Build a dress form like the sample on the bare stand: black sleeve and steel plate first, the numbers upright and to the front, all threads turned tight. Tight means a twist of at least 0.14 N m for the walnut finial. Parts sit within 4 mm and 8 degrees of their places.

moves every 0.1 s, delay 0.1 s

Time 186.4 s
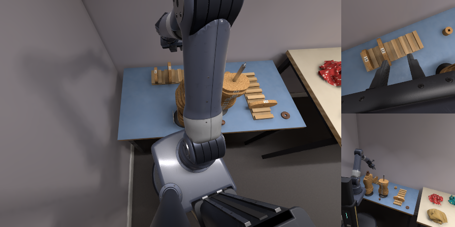C565 R509636412521585548598481492039e514531318

R490548514494496506500
R490549515495496506500
R491548514495496506500
R491549513495496506500
R491548513496496505500
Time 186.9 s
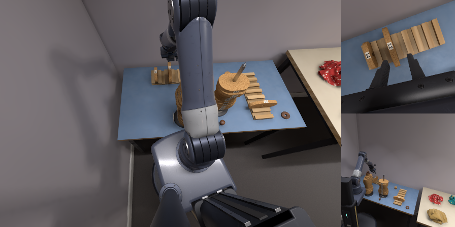C565 R504663420508592539600491500039e511546338

R492547513497497505500
R494543511498497505500
R496533509498497504500
R498523506
R499512503500499501500
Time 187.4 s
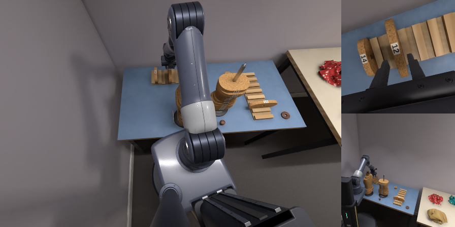C565 R500686426499594534600499506039e511563353

hold
hold
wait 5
R500498499
hold
hold
